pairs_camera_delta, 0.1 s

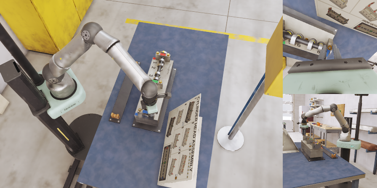R 52 92 1298, 8 50 86, 20 84 -51, 21. Base. Camera 1347, -7 -50 -86

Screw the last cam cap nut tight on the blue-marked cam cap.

position x=+0 y=+0 z=+0 rotation rx=-0.2 ry=-1.7 rz=-2.8 grip=+6 | base forward=+0 left=+0 turn_left=+0.0
